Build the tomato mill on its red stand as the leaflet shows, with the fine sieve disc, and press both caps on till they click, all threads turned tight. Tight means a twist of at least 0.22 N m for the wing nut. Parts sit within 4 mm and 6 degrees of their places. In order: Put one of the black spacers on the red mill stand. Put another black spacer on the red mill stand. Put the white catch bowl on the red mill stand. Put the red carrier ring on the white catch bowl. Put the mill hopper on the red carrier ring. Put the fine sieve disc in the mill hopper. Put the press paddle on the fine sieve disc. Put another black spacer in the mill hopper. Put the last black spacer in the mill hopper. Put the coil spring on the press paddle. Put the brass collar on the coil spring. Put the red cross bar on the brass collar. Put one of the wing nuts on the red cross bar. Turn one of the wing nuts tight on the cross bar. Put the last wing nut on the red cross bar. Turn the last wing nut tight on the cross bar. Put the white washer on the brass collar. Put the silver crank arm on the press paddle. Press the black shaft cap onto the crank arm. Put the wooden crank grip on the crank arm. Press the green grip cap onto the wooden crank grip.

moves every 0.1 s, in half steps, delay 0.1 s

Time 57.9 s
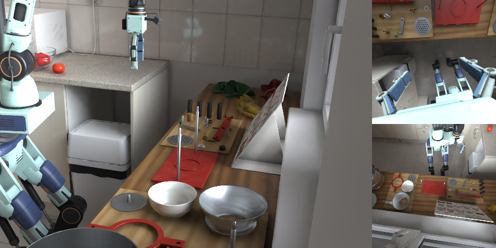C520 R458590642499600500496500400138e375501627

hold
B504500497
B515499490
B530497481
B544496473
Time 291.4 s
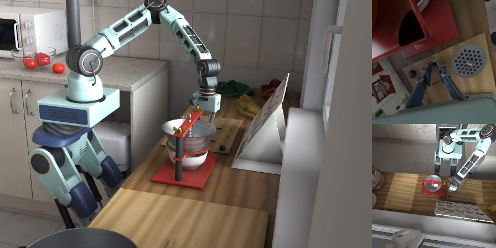C520 R523659635498600494408500539019e473544693

R499498502508494498500
R499498502504496499500
hold
hold
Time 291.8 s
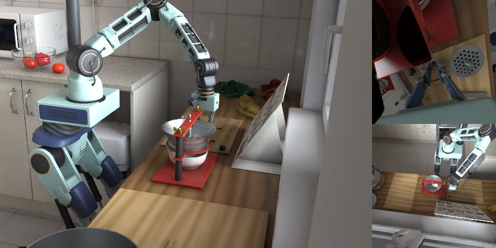C520 R522659635499600499406500535019e473540690

hold
R500502500500500500524
R498502501
R498504501
R499504502
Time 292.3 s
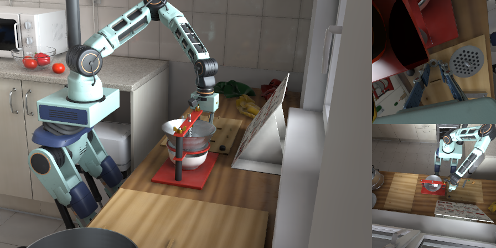C520 R522659635499600499406500535035e473540690

R500506500
R500508500
R500510500
R500508500
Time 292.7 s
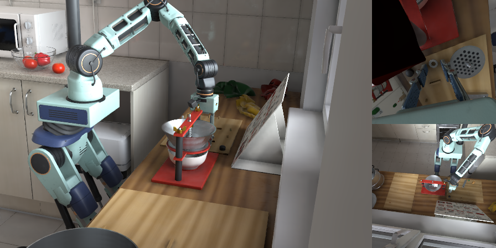C520 R522660635499600499406500535043e473541690

R500506500
R500504500
R500504500
hold
R500500500
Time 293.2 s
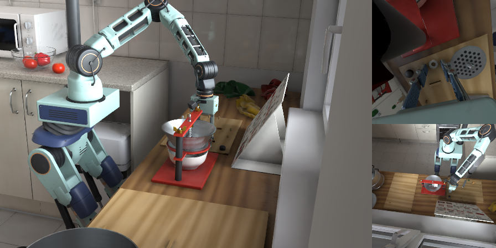C520 R522661635499600499406500535043e474541689

hold
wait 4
R500500500500500500480
hold
R500502500
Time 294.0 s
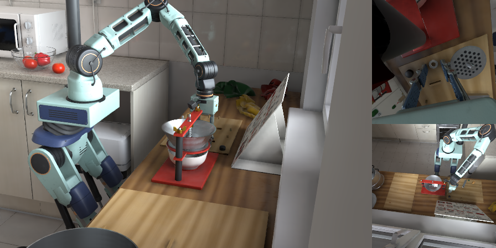C520 R522661635499600499406500535039e474541690

hold
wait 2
R500502500500500500494
hold
hold
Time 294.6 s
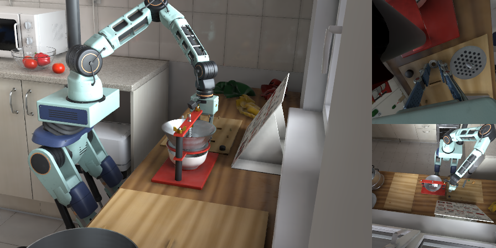C520 R522661635500600499406500535027e474541690

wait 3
R500478500
R500454500
R500440500
R500438500
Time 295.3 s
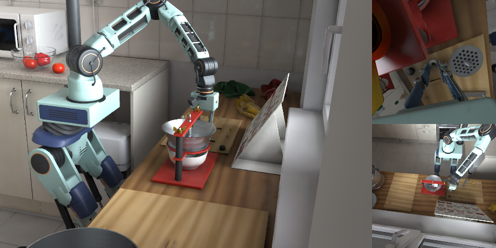C520 R522656635500600499406500535027e471538690

R500438500
R500436500e474478505
R500438500
R500438500
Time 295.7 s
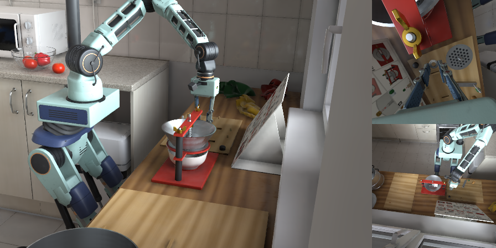C520 R522643635500600499406500535027e465532690

R499438498
R499434498500496500500
R497424488500488500500e477472490
R493412473501478502500
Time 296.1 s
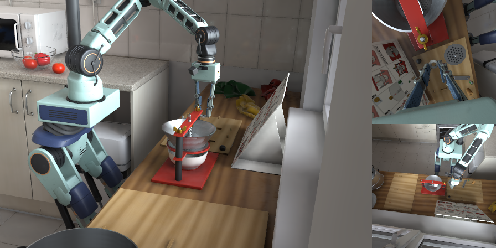C520 R522628635500600499406500534027e459526689

R487412450501462502500
R481418428498444501500
R474442410500428500500
R469468397501416502500
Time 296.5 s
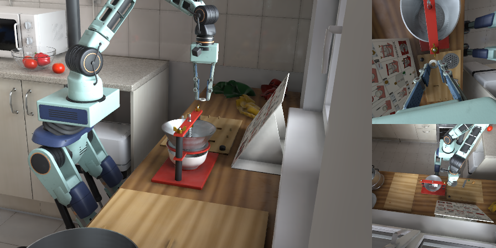C520 R519610625500600499400500506027e453517680

R471480390498412501500e496476420
R470482392498414501500e498484428
R471486406498420501500e500488436
R477490419498432501500
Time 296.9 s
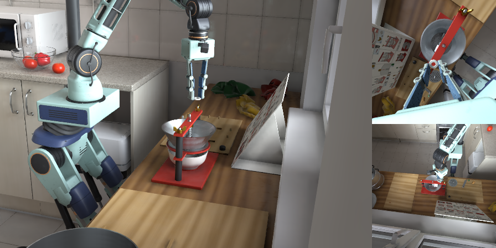C520 R512604602500600500417500444027e452511662

R486500446498454501500
R492510471498476501500
R497510488498490501500
hold
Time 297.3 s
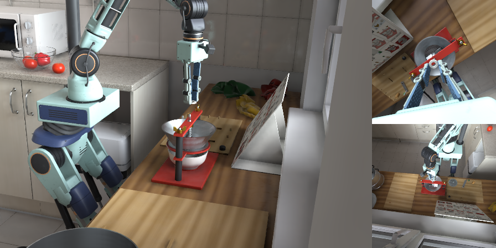C520 R509603589500600500443500418027e453510653

hold
hold
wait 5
R497518503
R493534506
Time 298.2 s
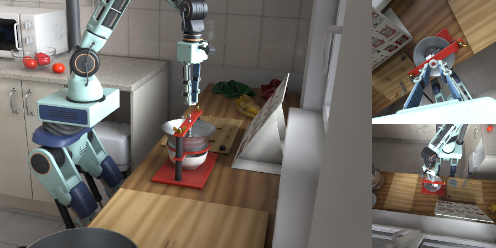C520 R508604589500600499444500417027e453510653

R494538508
R496532507
R499526502
R498520501
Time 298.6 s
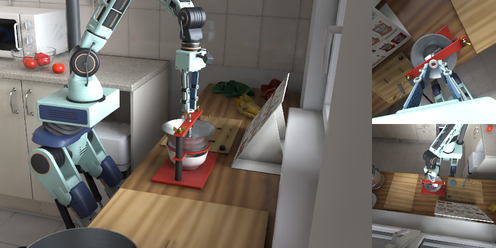C520 R507611590500600499444500417027e454511654

R500516500
R500516500
R500518500
R500518500
